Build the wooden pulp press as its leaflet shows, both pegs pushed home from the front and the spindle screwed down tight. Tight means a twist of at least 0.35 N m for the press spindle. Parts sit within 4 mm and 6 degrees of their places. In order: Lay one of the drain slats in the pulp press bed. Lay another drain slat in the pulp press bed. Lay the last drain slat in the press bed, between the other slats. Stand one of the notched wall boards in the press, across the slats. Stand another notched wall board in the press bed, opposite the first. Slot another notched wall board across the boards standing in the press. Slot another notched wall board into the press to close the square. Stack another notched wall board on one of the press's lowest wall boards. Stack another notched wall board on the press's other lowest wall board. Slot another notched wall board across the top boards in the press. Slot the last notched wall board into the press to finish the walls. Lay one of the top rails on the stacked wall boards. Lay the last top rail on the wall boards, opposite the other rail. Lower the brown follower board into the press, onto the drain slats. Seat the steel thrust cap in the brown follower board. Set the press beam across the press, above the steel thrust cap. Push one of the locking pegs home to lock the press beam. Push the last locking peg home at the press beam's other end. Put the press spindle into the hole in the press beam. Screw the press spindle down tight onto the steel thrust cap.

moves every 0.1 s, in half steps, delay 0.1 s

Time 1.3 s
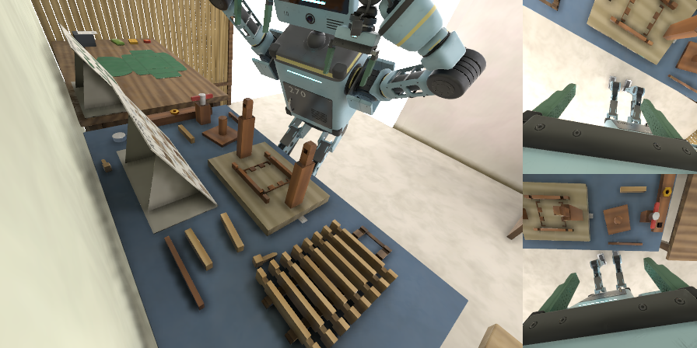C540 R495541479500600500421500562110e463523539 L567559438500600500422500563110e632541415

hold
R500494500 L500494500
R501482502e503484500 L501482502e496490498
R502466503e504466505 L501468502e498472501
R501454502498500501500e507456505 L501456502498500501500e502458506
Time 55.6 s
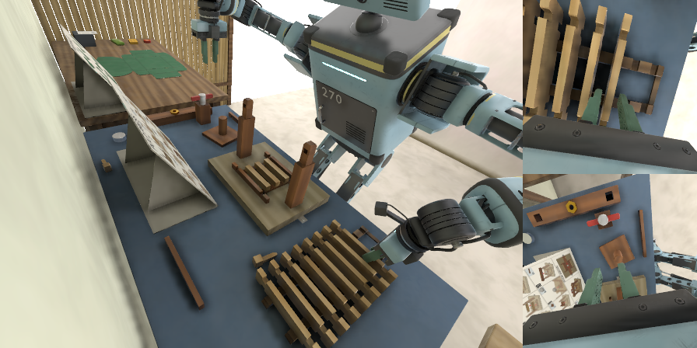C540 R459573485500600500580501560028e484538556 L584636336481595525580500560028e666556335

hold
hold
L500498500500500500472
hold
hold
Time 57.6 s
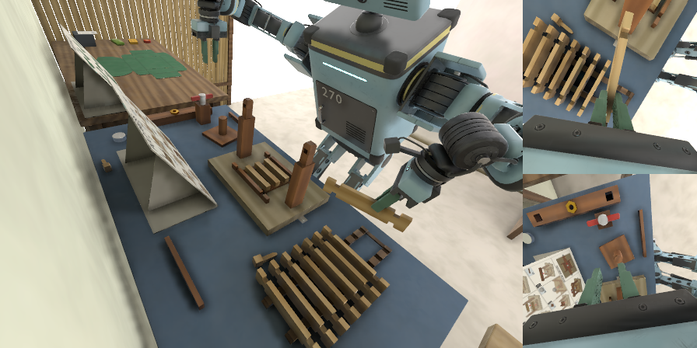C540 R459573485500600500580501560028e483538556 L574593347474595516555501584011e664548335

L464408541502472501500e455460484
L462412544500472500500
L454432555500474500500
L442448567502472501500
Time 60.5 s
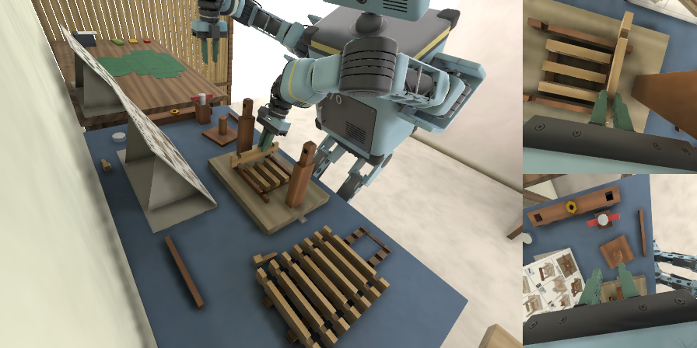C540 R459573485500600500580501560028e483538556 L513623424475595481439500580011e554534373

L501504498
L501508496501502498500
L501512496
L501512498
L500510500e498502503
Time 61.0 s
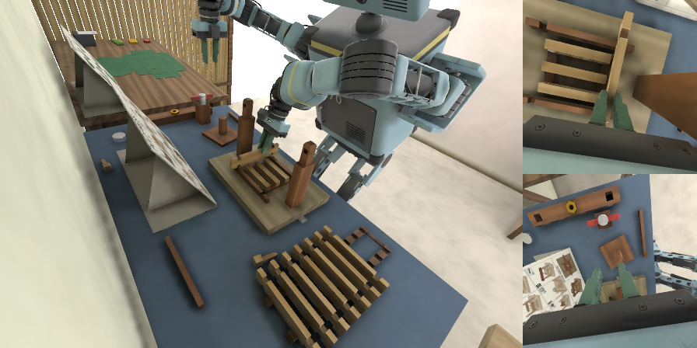C540 R459573485500600500580501560028e483538556 L513625424476595482440500580011e554535372

L500510500e498502503
L500512500e496506505
L500512500e496506505
L500510500
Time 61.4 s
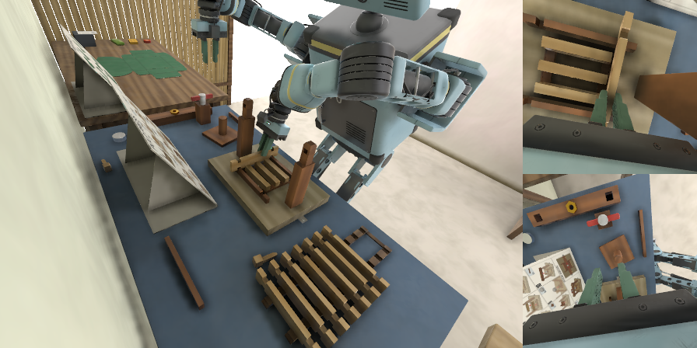C540 R459574485500600500580500560028e483538556 L513628424476595482440500580011e553536373

L500510500
L500512500
L501512498
L501512498
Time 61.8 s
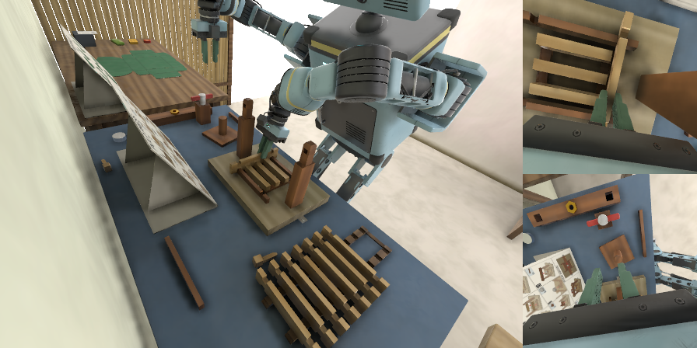C540 R459573485500600500580501560028e483538556 L513630424476595482440500580011e553538373

hold
L500500500
hold
hold
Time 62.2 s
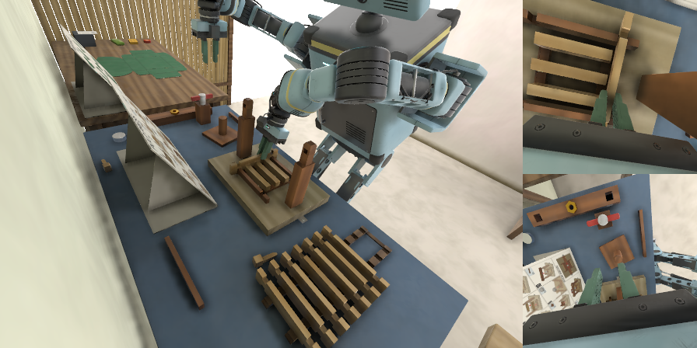C540 R459573485500600500580500560028e483538556 L513630424476595482440500580011e553538373

hold
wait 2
L501500498500500500515
hold
hold
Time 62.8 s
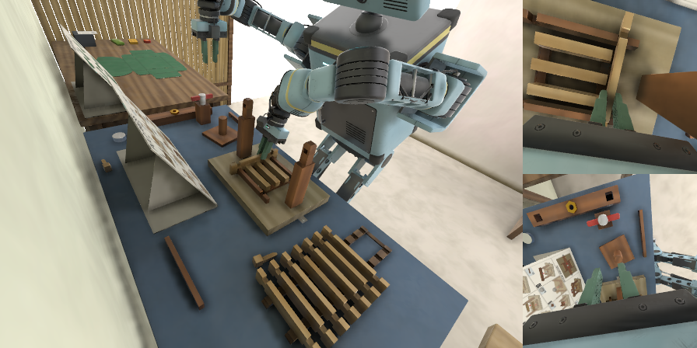C540 R459573485500600500580501560028e483538556 L513630424476595482440500580025e553538373

hold
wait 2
L502464497
L504428491500504500503
L512408481500516500500e538438466
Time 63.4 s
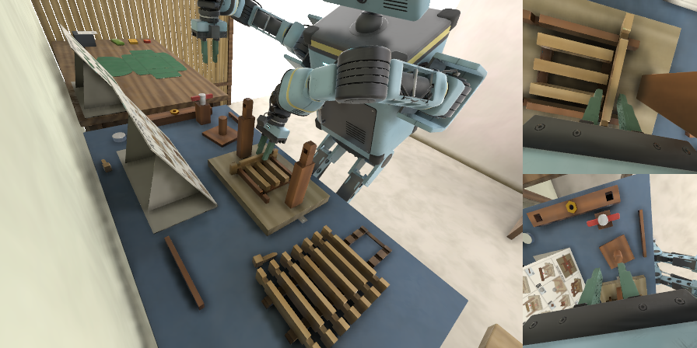C540 R459573485500600500580500560028e483538556 L513625423476595482441500580026e555533370

L518402473500526500500e551434456
L522404464500528500500e561440448
L527406458500528500500e570448443
L530410453500530500500e579456442
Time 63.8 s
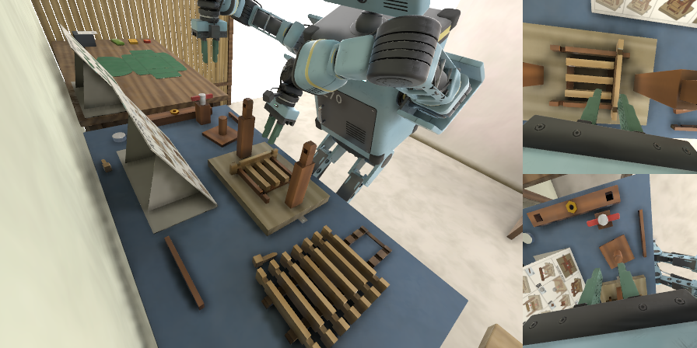C540 R459573485500600499580500560028e483538556 L518601415472595488459500591029e569520359

L534414448498530499500e584464441
L539422442498528499500e590478440
L542430434501528498500e598490439
L548442426501528498500e606504439
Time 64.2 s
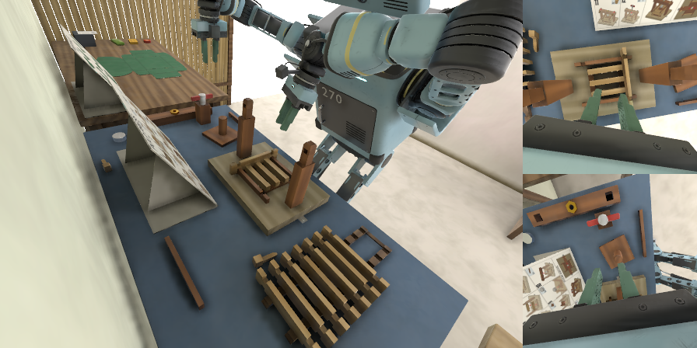C540 R459573485500600499580501560028e483538556 L526585405470595493478500598029e590514345

L552452421498528499500e610512443
L555466416498530499500e612528447
L558476413498530499500e612540454
L559488412498528499500e613546462
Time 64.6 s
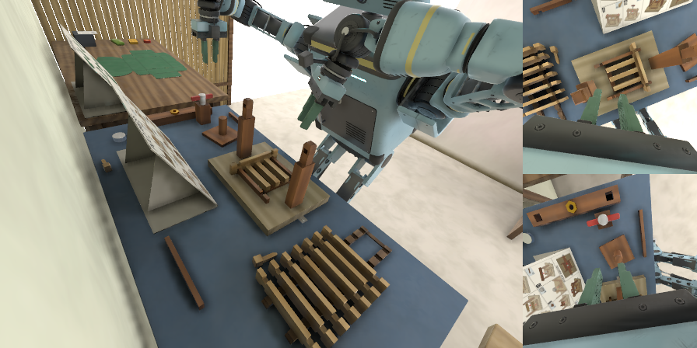C540 R459573485500600499580501560028e483538556 L537575387469595501501500600029e615520333

L559498412498528499500e612552471
L560510413500528497500e604558481
L559520414500530497500e594558491
L558532416498530499500e591558498
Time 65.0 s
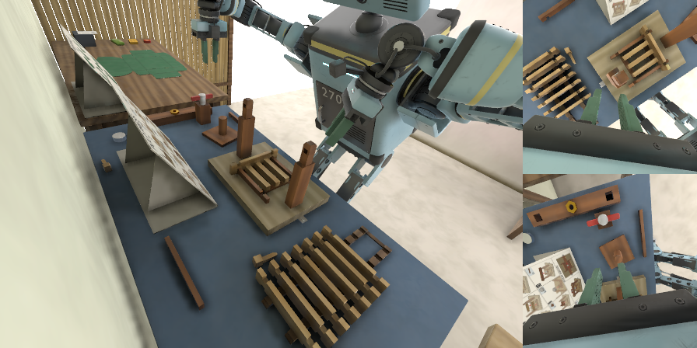C540 R459573485500600499580501560028e483538556 L550575368470595507523500597029e638533329

L556542419500528500500e581556506
L552558424500528500500e567552510
L546568432498530499500e559542512
L542576441498530499500
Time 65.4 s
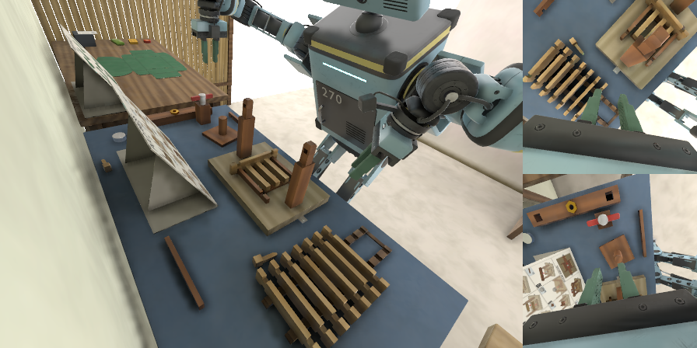C540 R459573485500600499580501560028e483538556 L562586350472595514544500590029e655544331

L538584449498530499500
L535590454500530500500
L532594457500528500500
L529596462500528500500
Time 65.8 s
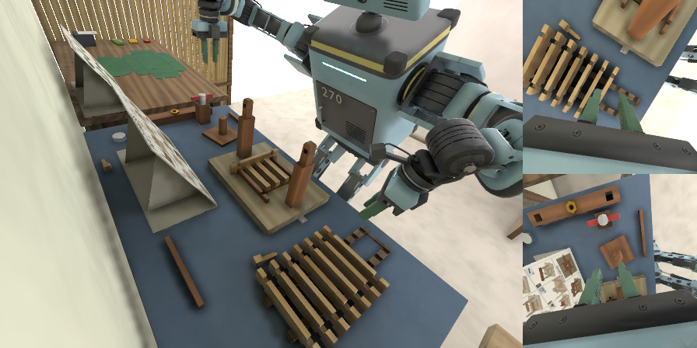C540 R459573485500600499580501560028e483538556 L570605339476595520563500578029e661551333

L526598465500530500500
L522596471498526499500
L517590478498520499500
L511572486499512502500
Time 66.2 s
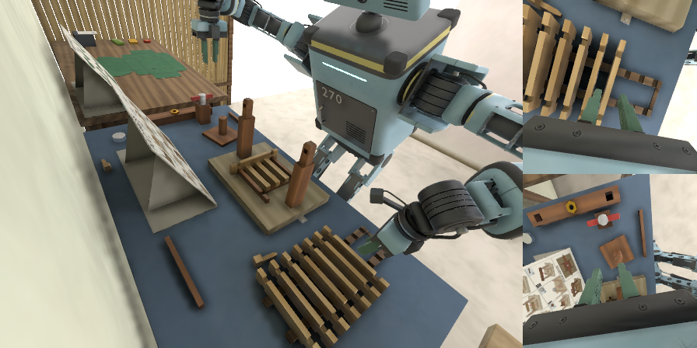C540 R459573485500600500580501560028e483538556 L576629331482595525579499562029e659555332

L505550494e489500494
L501524498e494498498
hold
hold
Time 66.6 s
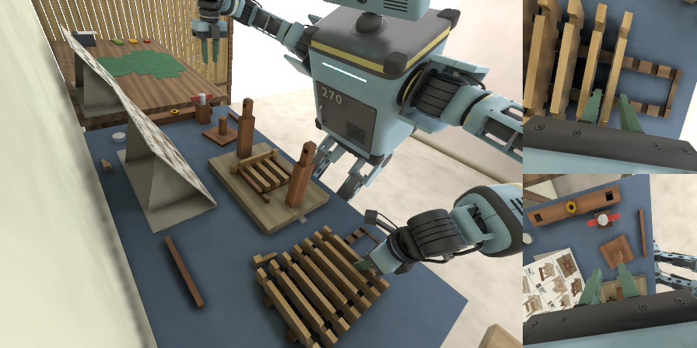C540 R459573485500600499580501560028e483538556 L576636330481595525580500560029e657555331

hold
hold
L500500500
L500500500500500500471
hold
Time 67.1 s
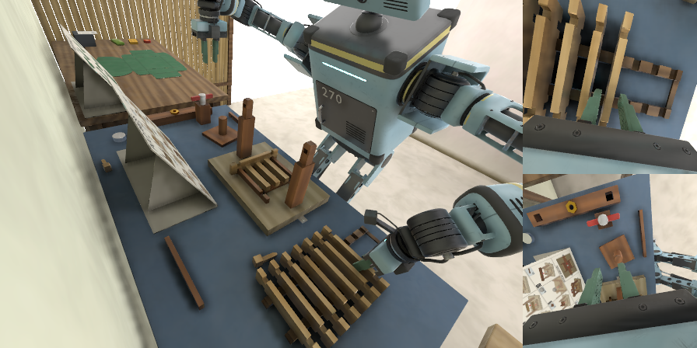C540 R459573485500600500580501560028e483538556 L576636330481595524580500560021e658555331

hold
hold
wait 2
L498464503
L495428506
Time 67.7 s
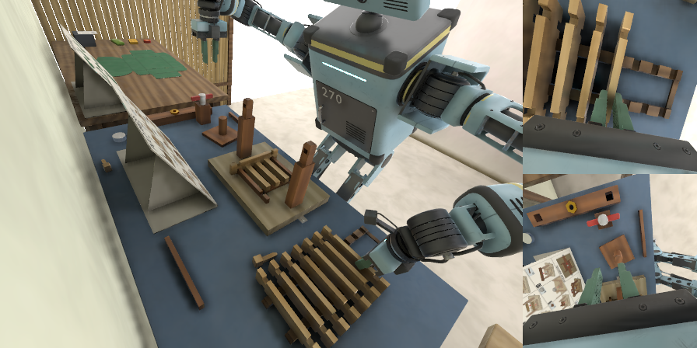C540 R459573485500600500580500560028e483538556 L576635330481595524580500560011e658555332

L493406512
L487400520
L482398527
L480400530501498498500
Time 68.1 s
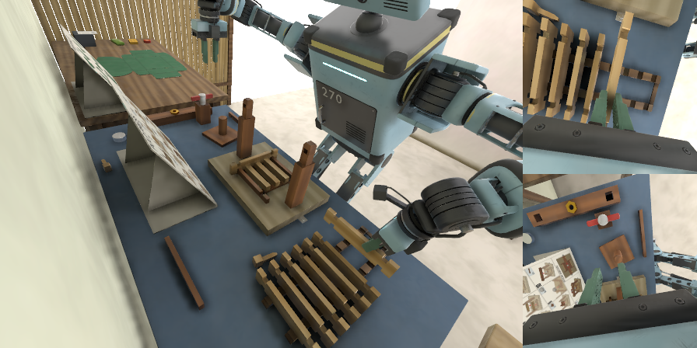C540 R459573485500600500580501560028e483538556 L574614334481595524580501560011e660552333

L481412528501484498500
Re502500501 L481422526500470500500e496478499
L480428527502466501500e497476500
L478430526502464501500
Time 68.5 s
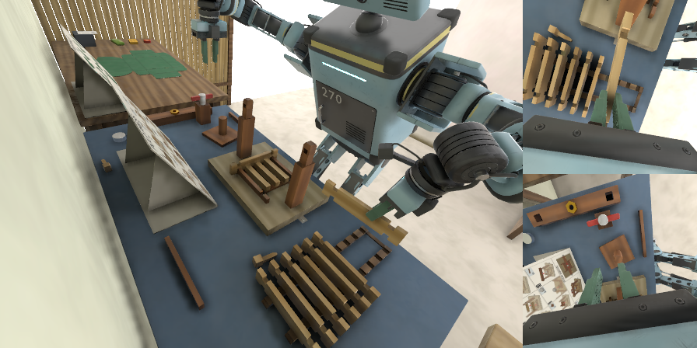C540 R459573485500600500580501560028e484538556 L570594340478595521569500572011e659547332

L476432529500464500500
L475436534500464500500
L471442538500464500500
L469446544500464500500
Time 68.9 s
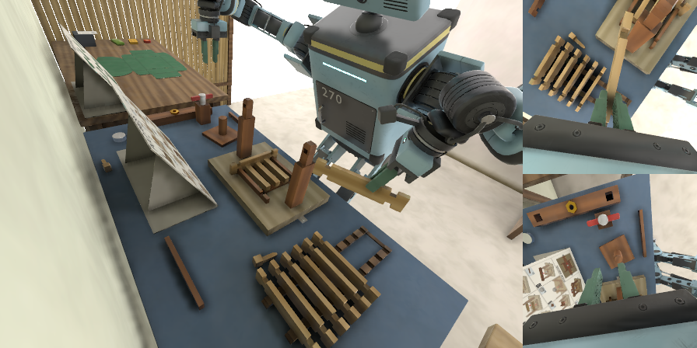C540 R459573485500600500580501560028e484538556 L565580347473595514547500588011e654542331

L464454551500464500500
L462462554500462503500
L461472558500462503500
L460478560500464500500
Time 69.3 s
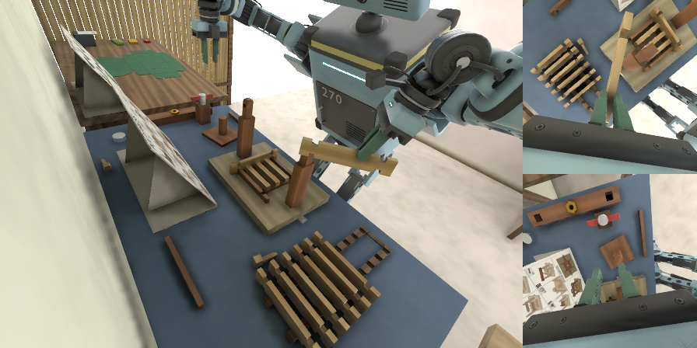C540 R459573485500600500580500560028e484538556 L557570358470595506520500598011e644534330

L458486563500464500500
L456494565502464501500
L458498563502464501500
L460500563502464501500
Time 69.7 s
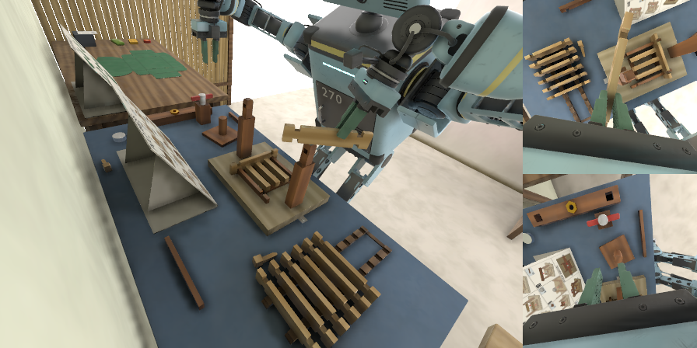C540 R459573485500600500580500560028e484538556 L548568373470595498493500600011e626524331

L460508563500462503500
L460518560499462502500
L462530557500464500500e406488525
L467542550502464501500
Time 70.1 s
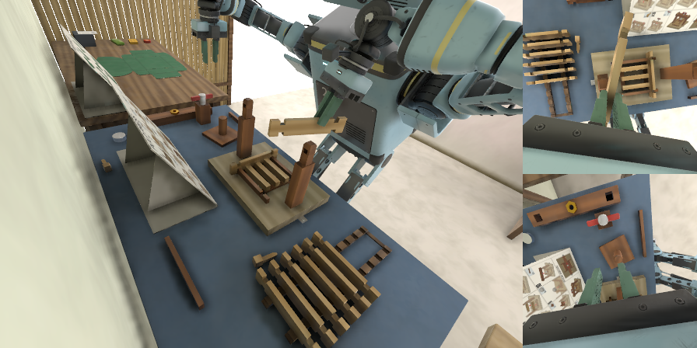C540 R459573485500600500580501560028e484538556 L539571386471595488464501593011e606517337

L474556541502464501500
L483568530502466501500
L490584520502476501500
L493598512e454536508
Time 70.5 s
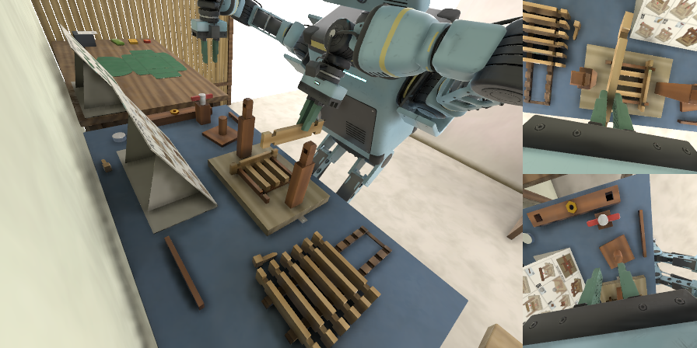C540 R459573485500600500580501560028e484538556 L534585394475595482442500581011e590520342

L496606505500498500500
L499606502
L502602501
L502594501e473558500
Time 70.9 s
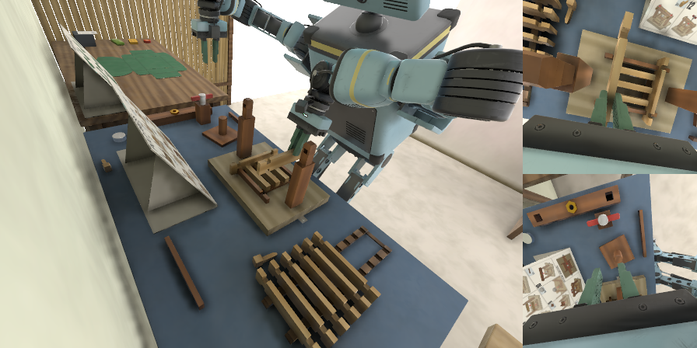C540 R459573485500600500580501560028e484538556 L534608395476595481440500580011e582533341

L500574500e478542503
L500548500e488526503
L502524501
hold
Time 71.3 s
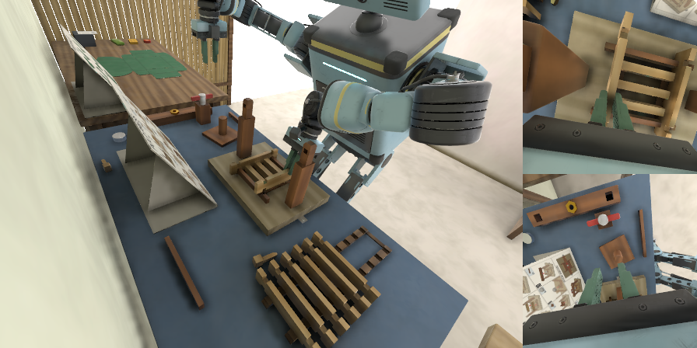C540 R459573485500600500580500560028e484538556 L534623395476595482440500580011e579539342

hold
hold
L500502500
L502506501
L503510502
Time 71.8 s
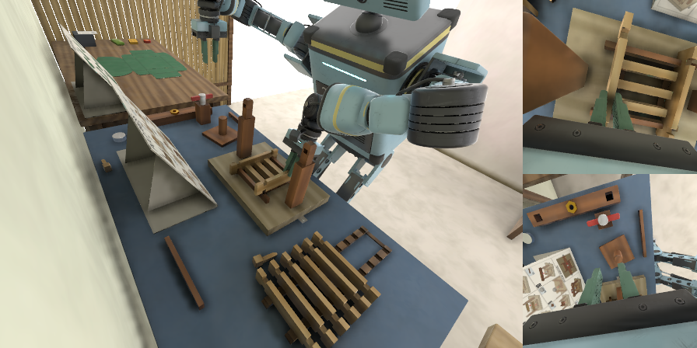C540 R459573485500600500580501560028e484538556 L534624396476595482440500580011e579540342

L502510501
L500510500
L500510500
L500512500
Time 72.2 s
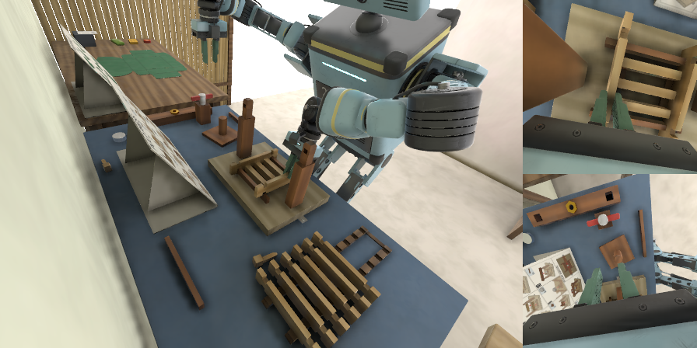C540 R459573485500600500580501560028e484538556 L534626396475595481440500580011e578542342

L500498500
hold
hold
hold
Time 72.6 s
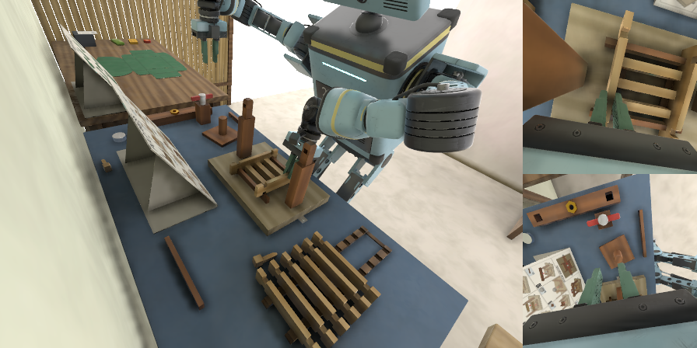C540 R459573485500600500580501560028e484538556 L534626396476595482440500580011e578542342

L500500500
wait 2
L500500500
L502502501
L500504503
hold
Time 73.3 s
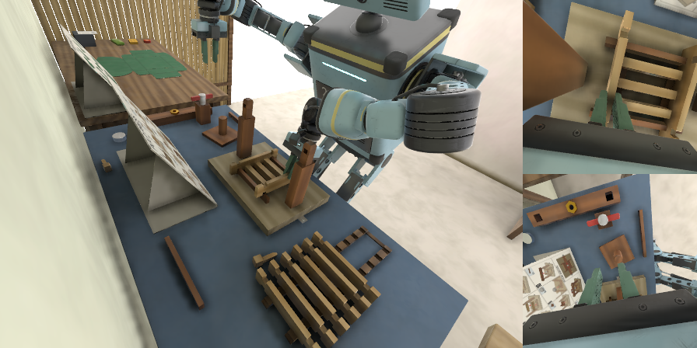C540 R459573485500600500580501560028e484538556 L534626396476595482440500580011e578542342

L500502500
L502504501500502500500
hold
L500502500
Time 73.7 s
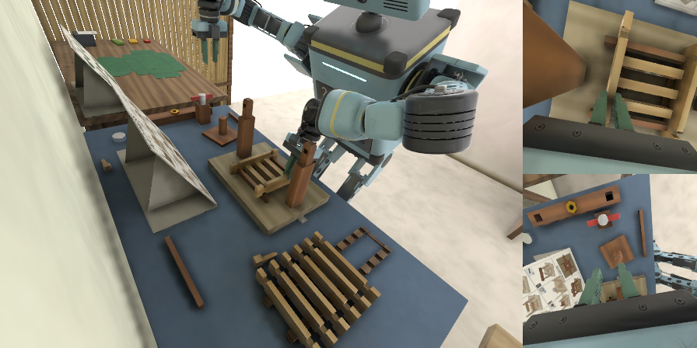C540 R459573485500600500580501560028e484538556 L534627396476595482441500581011e578543342

L500504500
hold
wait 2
L500500500
L500502497
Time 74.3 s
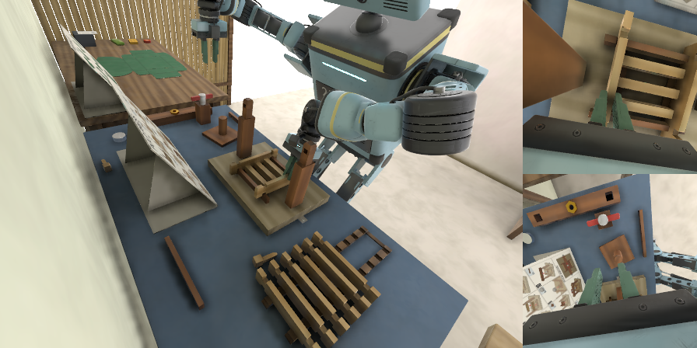C540 R459573485500600500580501560028e484538556 L534627396476595482441500581011e578543342

L500504497
L500504497500498500500
hold
L498502499
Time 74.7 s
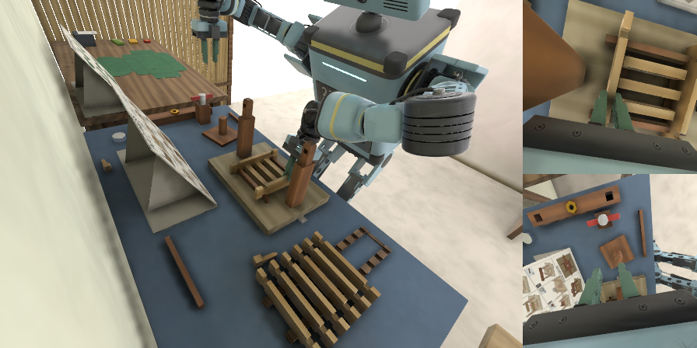C540 R459573485500600500580501560028e484538556 L534628396476595482440500580011e578544342

L498502499
L498504499
hold
hold
L498502499
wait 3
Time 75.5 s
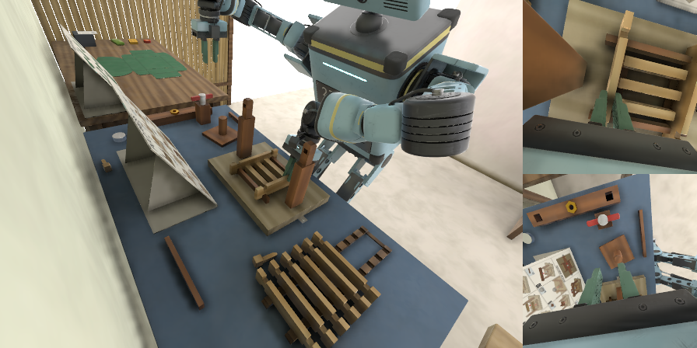C540 R459573485500600500580501560028e484538556 L534628396476595481440500580011e578544342

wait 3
L497502500500502500500
hold
L497502500
L498502499
hold
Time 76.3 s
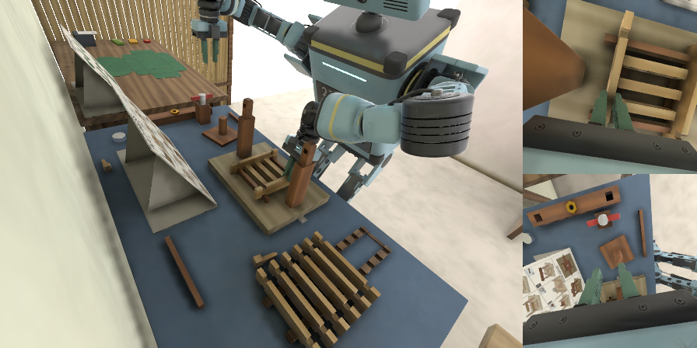C540 R459573485500600500580501560028e484538556 L534629396476595482441500581011e577544342

L498502499
hold
L498502499
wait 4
L500502497
hold
L500502497
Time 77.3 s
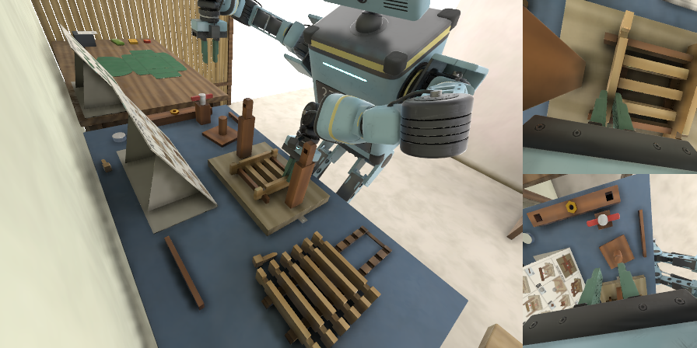C540 R459573485500600500580501560028e484538556 L534629396476595482441500581011e578545342

hold
L500502497
L500504497
hold
hold
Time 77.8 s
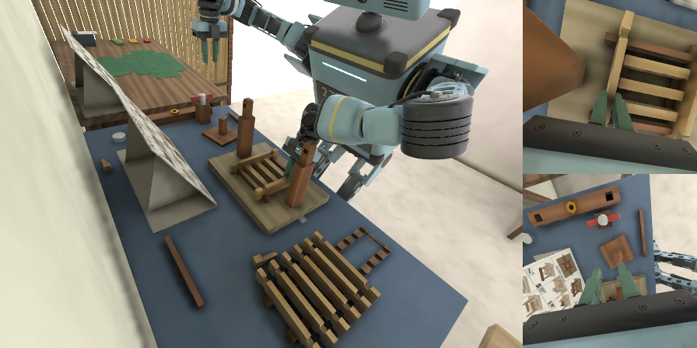C540 R459573485500600500580501560028e484538556 L534630396476595482441500581011e578545342

hold
hold
L500502497499498502515
hold
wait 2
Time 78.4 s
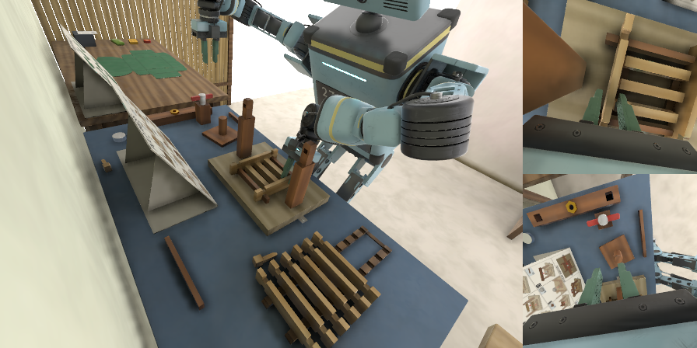C540 R459573485500600500580501560028e484538556 L534630395475595482440500580026e578545342

hold
hold
L500494500
L500464500500500500503
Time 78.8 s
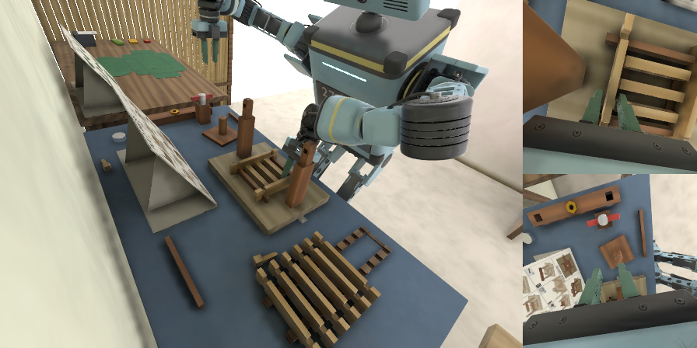C540 R459573485500600500580501560028e484538556 L534630395475595482440500580026e578545342

L500430500
Re500498500 L500406500e523434500
L500396500e528428499
L500390500e533432500
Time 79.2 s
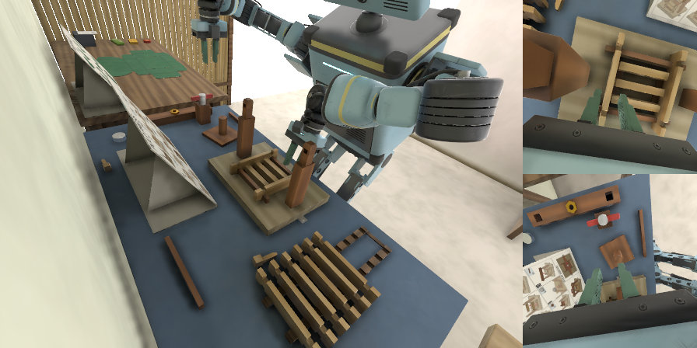C540 R459573485500600499580501560028e484538556 L534610395475595482440500580029e583532341

L500392500e533438502
L500390500e535436506
L501392498
L503394492
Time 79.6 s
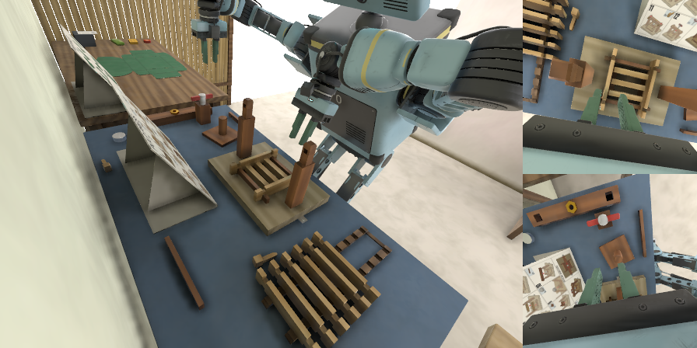C540 R459573485500600500580501560028e484538556 L534586395475595481440500580029e591519342

L506402485501504498500
L512428471502512497500
L516458462501522496500
L517482460502530494500
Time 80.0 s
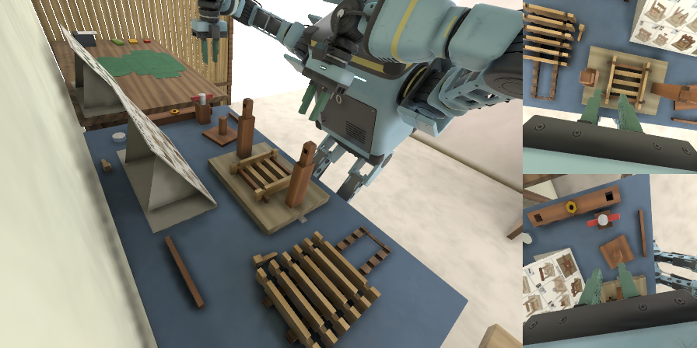C540 R459573485500600499580501560028e484538556 L537569390475596485448500585029e601516339

L516496465503534492500e545522474
L515500466503534492500
L515500466502536494500
L515502466502536494500
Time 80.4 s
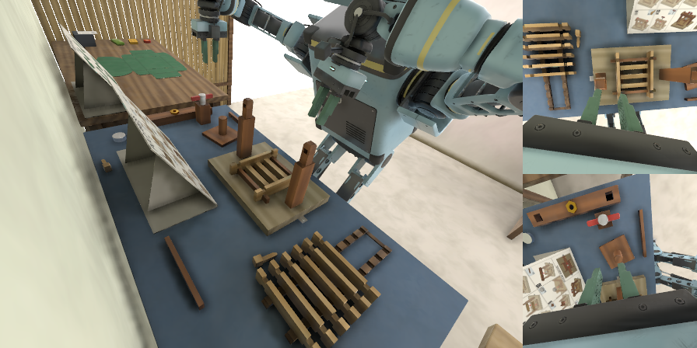C540 R459573485500600499580501560028e484538556 L540568382477597494473500596029e611521334

L517502468500536493500
L517502468500536493500
L515502466500536493500
L515500466499536492500
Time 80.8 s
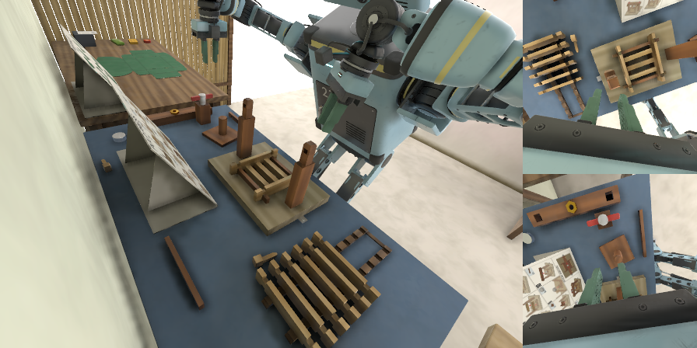C540 R459573485500600499580501560028e484538556 L544569375481598500500500600029e617527330

L518500466499536492500
L518500466499536492500e521508496
L518502466499534492500
L517500468498534493500
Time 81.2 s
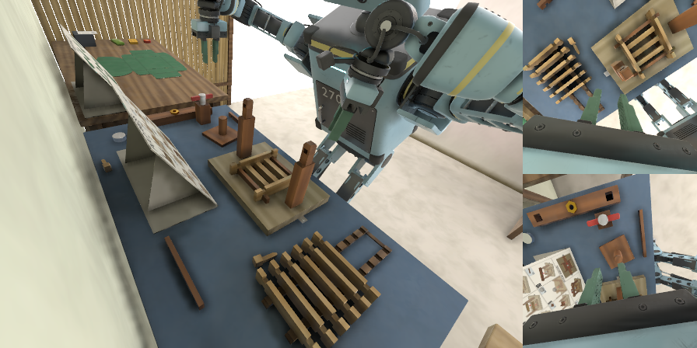C540 R459573485500600499580501560028e484538556 L548569367488599504527500596029e622530329

L516500465498536493500
L516502465498536493500
L516502465496536492500
L516504465495536494500
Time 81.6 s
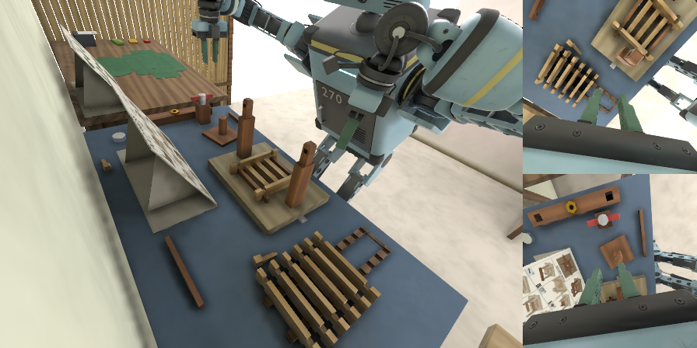C540 R459573485500600500580501560028e484538556 L551569360494600504553499585029e624533328

L516506465496536495500
L516512465495536494500
L515518466495534494500
L516534465495528496500e520516497
